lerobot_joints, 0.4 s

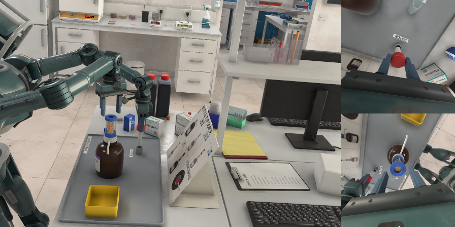R joints 112 11 -91 76 -70 98 121, 474 -8 283, 1 0 -100, -82 -58 -1, 57. L joints 110 18 -125 61 -59 76 -137, 590 163 145, 0 1 -100, -16 99 1, 37. Torso joints 445. Base. Camera 629 -1419 891, 5 92 -39, 100 -2 9
{"right_j1.pos": 112.4, "right_j2.pos": 11.4, "right_j3.pos": -91.4, "right_j4.pos": 76.2, "right_j5.pos": -69.9, "right_j6.pos": 98.0, "right_j7.pos": 120.7, "right_grip.pos": 52, "left_j1.pos": 109.7, "left_j2.pos": 18.0, "left_j3.pos": -124.9, "left_j4.pos": 61.0, "left_j5.pos": -59.1, "left_j6.pos": 76.4, "left_j7.pos": -137.3, "left_grip.pos": 34, "t1.pos": 445.0, "forward.pos": 0.0, "left.pos": 0.0, "turn_left.pos": 0.0}

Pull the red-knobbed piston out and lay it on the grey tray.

{"right_j1.pos": 109.7, "right_j2.pos": 12.1, "right_j3.pos": -92.9, "right_j4.pos": 79.2, "right_j5.pos": -71.8, "right_j6.pos": 94.8, "right_j7.pos": 122.2, "right_grip.pos": 52, "left_j1.pos": 106.3, "left_j2.pos": 18.9, "left_j3.pos": -123.1, "left_j4.pos": 61.8, "left_j5.pos": -62.5, "left_j6.pos": 74.7, "left_j7.pos": -136.1, "left_grip.pos": 31, "t1.pos": 445.5, "forward.pos": 0.0, "left.pos": 0.0, "turn_left.pos": 0.0}
